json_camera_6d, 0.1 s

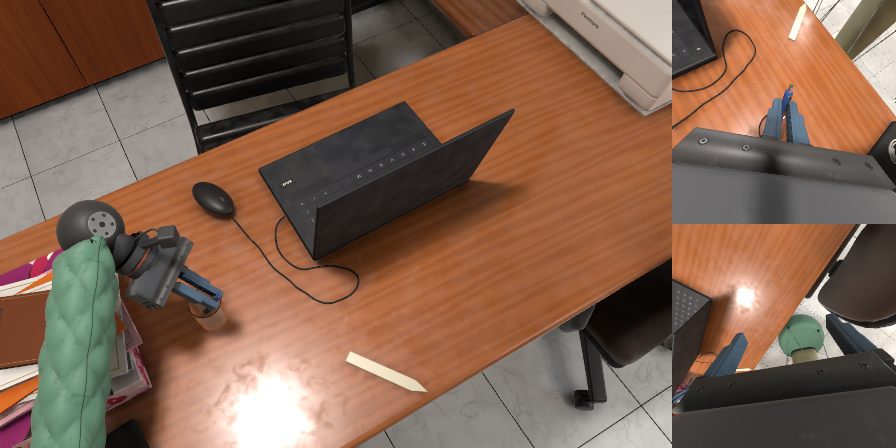R 539 -176 730, 2 50 87, 96 23 -16, 110. L -198 118 864, 70 52 50, -28 83 -48, 9. Camera 915, -2 -50 -87
{"right": {"position": [0.539, -0.176, 0.730], "rotation": [0.278, -0.835, 0.475, 0.960, 0.230, -0.158], "gripper": 0.110}, "left": {"position": [-0.198, 0.118, 0.864], "rotation": [0.660, -0.197, -0.725, -0.276, 0.834, -0.478], "gripper": 0.009}}

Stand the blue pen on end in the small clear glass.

{"right": {"position": [0.539, -0.176, 0.730], "rotation": [0.278, -0.835, 0.474, 0.960, 0.230, -0.157], "gripper": 0.110}, "left": {"position": [-0.198, 0.117, 0.864], "rotation": [0.661, -0.197, -0.724, -0.276, 0.834, -0.478], "gripper": 0.006}}
